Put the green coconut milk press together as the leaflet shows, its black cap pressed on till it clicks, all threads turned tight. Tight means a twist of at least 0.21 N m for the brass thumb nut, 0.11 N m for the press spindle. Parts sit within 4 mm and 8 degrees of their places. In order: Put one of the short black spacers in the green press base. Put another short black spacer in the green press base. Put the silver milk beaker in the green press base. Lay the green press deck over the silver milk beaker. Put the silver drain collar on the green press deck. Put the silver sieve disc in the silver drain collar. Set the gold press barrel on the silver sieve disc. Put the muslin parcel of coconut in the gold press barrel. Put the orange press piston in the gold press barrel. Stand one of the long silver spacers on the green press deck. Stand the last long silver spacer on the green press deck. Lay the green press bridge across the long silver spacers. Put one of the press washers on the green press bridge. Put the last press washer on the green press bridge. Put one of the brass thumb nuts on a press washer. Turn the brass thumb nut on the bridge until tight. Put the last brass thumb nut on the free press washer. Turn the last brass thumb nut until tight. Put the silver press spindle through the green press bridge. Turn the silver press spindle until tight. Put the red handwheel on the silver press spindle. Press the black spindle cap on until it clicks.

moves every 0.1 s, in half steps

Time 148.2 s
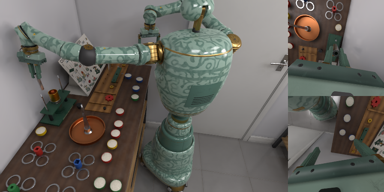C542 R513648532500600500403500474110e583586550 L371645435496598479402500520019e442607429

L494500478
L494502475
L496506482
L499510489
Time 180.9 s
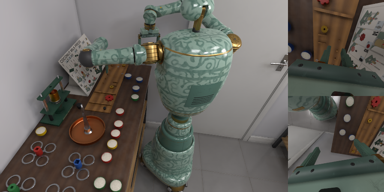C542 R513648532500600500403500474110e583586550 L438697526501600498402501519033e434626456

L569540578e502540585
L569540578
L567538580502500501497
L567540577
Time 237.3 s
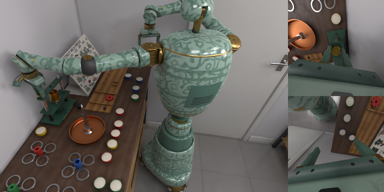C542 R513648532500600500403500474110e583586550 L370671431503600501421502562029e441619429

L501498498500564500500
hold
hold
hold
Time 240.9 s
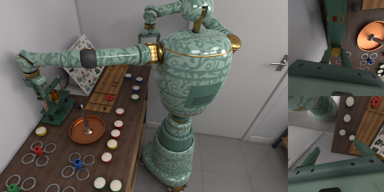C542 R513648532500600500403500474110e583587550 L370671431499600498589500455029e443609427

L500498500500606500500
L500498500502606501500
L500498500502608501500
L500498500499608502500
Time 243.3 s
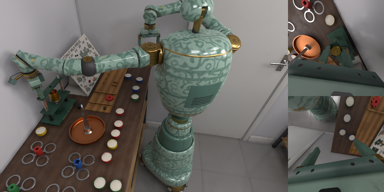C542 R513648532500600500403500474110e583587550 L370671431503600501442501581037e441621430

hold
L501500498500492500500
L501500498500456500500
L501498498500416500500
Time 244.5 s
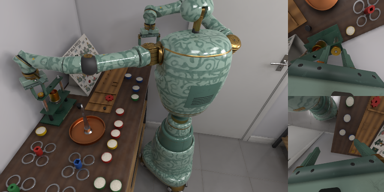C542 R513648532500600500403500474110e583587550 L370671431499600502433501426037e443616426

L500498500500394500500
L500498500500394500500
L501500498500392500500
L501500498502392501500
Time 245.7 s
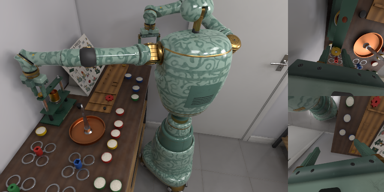C542 R513648532500600500403500474110e583587550 L370671431499600497598500482037e442608429

hold
hold
L501498498500544500479
L500498500500588500500
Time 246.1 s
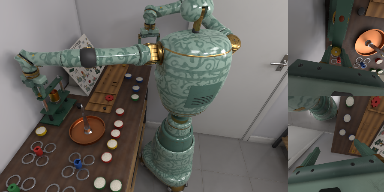C542 R513648532500600500403500474110e583587550 L370671431499600497596500473029e442609428

L499498502500606500500
L499498502500606500500
L499498502500608500500
L499498502502608501500
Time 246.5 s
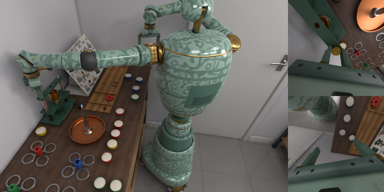C542 R513648532500600500403500474110e583587550 L370671431498600499549500413029e443611426

L500498500502606501500
L502498501502606501500
L502498501502608501500
L502498501502608501500
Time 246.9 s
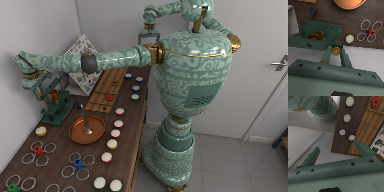C542 R513648532500600500403500474110e583587550 L370671431498600502464501407029e443614425

L502498501502606501500
L502498501500606500500
L502498501500606500500
L502498501502606501500
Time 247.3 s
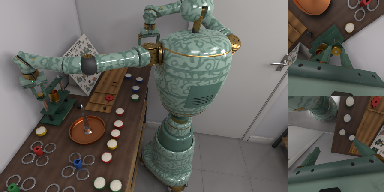C542 R513648532500600500403500474110e583587550 L370671431501600503409502459029e442617426

L501498498502608501500
L501498498500608500500
L501498498500606500500
L501498498500606500500
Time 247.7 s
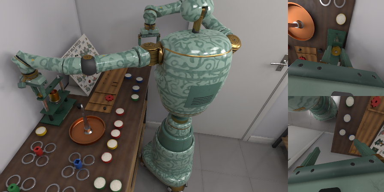C542 R513648532500600500403500474110e583587550 L370671431503600502407502536029e441619428

L501498498500606500500
L501498498500600500500
L501498498502562501500
L500498500500524500500
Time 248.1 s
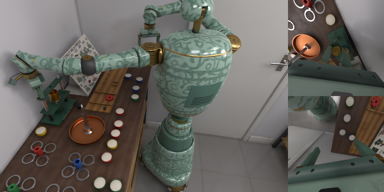C542 R513648532500600500403500474110e583587550 L370671431504600501440502580029e441620430

L500498500500504500500
hold
L500498500500500500510
L500498500500500500508
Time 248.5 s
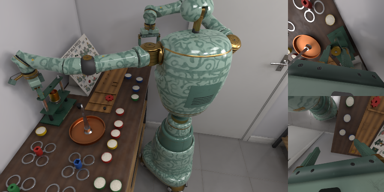C542 R513648532500600500403500474110e583587550 L370671431504600501442502581036e440620430

hold
hold
L501498498500492500500
L501498498500456500500e502506497
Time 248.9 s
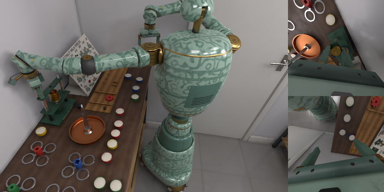C542 R513648532500600500403500474110e583587550 L370671431504600501437502578037e440620430

L500500500499416502500
L500500500500398500500
L500498500500394500500
L500498500500392500500
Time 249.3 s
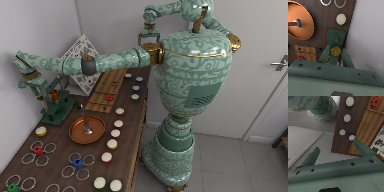C542 R513648532500600500403500474110e583587550 L370671431502600503401502515037e441619429

L502500501500394500500
L500500500500394500500
L501498498500400500500
L501498498500438500500
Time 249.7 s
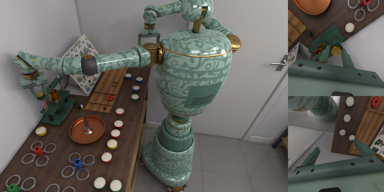C542 R513648532500600500403500474110e583587550 L370671431499600503417501445037e442617426

L502498501500478500500
hold
hold
L501498498500538500480
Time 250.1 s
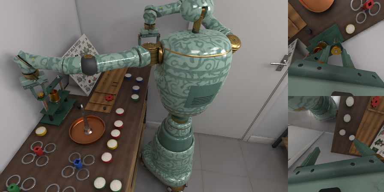C542 R513648532500600500403500474110e583587550 L370671431499600503417501444037e443617426

L501498498500576500500
L502500501501594498500
L502500501501588498500
L501500498500556500500
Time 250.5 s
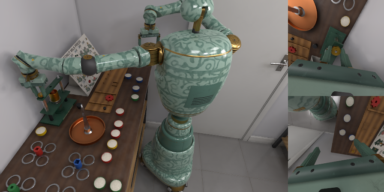C542 R513648532500600500403500474110e583587550 L370671431502600503400502503028e441618428

hold
hold
L500500500
L500500500500506500500
L500500500500538500500
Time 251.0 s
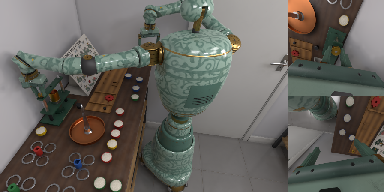C542 R513648532500600500403500474110e583587550 L370671431502600503400502508027e441619428

L501500498500568500500
L501500498500552500500
L501500498500522500500
hold
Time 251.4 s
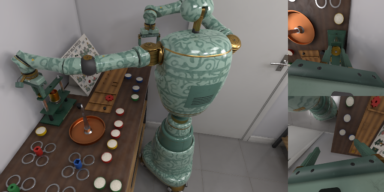C542 R513648532500600500403500474110e583587550 L370671431503600502408502540028e441619429

hold
L500500500500530500500
L501500498501554498500
L502500501501544498500
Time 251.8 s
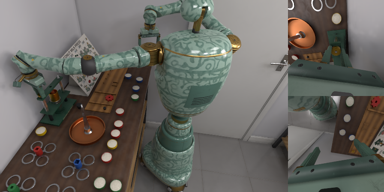C542 R513648532500600500403500474110e583587550 L370671431504600502417502556029e441620430

hold
hold
hold
L501500498500532500500
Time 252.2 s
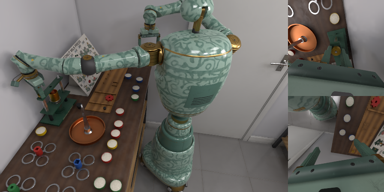C542 R513648532500600500403500474110e583587550 L370671431504600502422502562029e440620430

L501500498500556500500
L503498500500542500500
L502498501500516500500
hold
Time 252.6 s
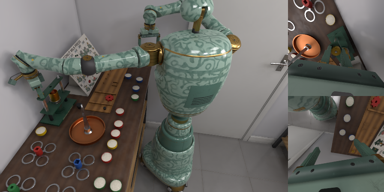C542 R513648532500600500403500474110e583587550 L370671431504600501441502581030e440620430

hold
L500498500500500500510
L501498498500500500508
hold
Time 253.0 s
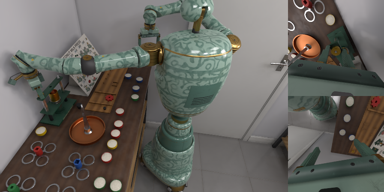C542 R513648532500600500403500474110e583587550 L370671431504600501441502581038e440620430

hold
L502500501500494500500
L502500501500456500500
L500498500500418500500
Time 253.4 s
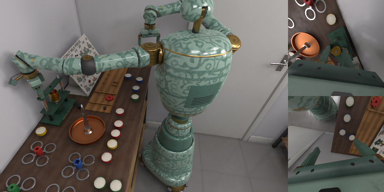C542 R513648532500600500403500474110e583587550 L370671431504600501431502572037e440620430

L500498500500398500500
L500498500500394500500e506500489
L500500500500394500500
L500500500500394500500
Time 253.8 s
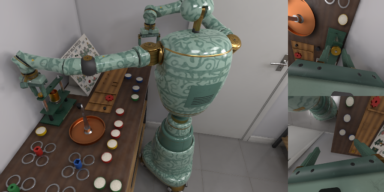C542 R513648532500600500403500474110e583586550 L370671431502600503400502505037e441619428

L500498500500392500500
L500498500500400500500
L501498498500436500500
hold
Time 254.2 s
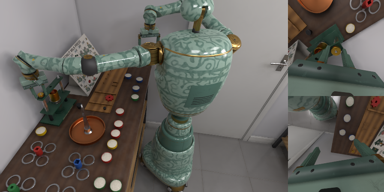C542 R513648532500600500403500474110e583586550 L370671431499600503418501442037e443617426

hold
hold
L500500500500530500479
L502500501500554500500
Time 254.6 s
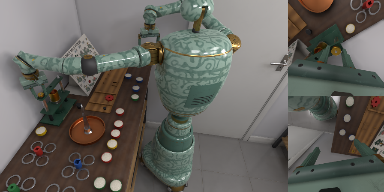C542 R513648532500600500403500474110e583586550 L370671431499600503418501443037e442617426

L502498501500540500500
L500498500500516500500
hold
hold
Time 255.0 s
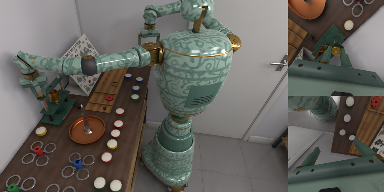C542 R513648532500600500403500474110e583586550 L370671431500600503407501464028e442618426

hold
hold
R503492490 L500498500500498500513
R507480478
R513466460 L501486498
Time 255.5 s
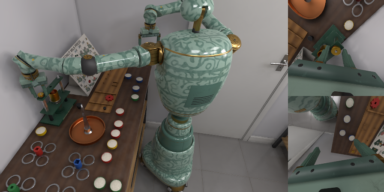C542 R513646530500600500403500474110e583585549 L370671431500600503407502464041e442618427

R519456446 L504474498500500500500
R523450437 L513460503
R521450440 L526454505
R515460454 L542462507
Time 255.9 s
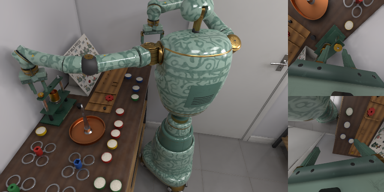C542 R517636518500600500403500474110e584578545 L372664432500600503407501464041e444615423

R512474469 L559480512
R507488485 L572510515
L578538517e554510436
R500500500501500498500 L571554517
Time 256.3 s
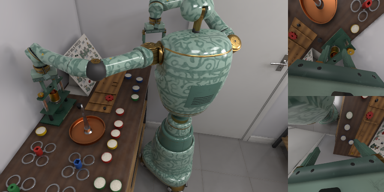C542 R518633514500600500403500474110e584576543 L386665435500600502407501464041e455614409

L556558513
L538546509
L525530507
L513514503
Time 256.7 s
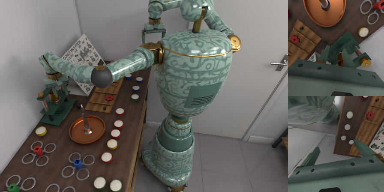C542 R518633514501600501403501474110e584576543 L395674437500600503407501464041e460616404

L504504501501500498500
hold
hold
hold
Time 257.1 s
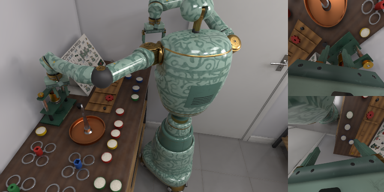C542 R518633514501600501403501474110e584576543 L396675437501600503407502464041e460617404

B505498500
B512495500
B517493500
B516493500
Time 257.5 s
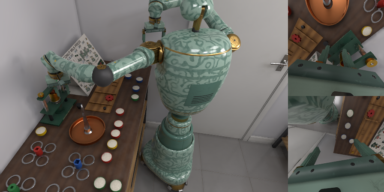C542 R519633516501600501403501474110e585576547 L396675440501600504407502464041e461617408

B510495500
hold
R500498490500500500500
L501500496
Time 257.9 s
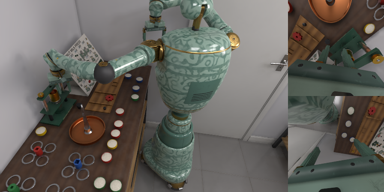C542 R519633521501600500403501474110e585576550 L397675444501600503407502464041e461617411

R500500503
hold
hold
hold
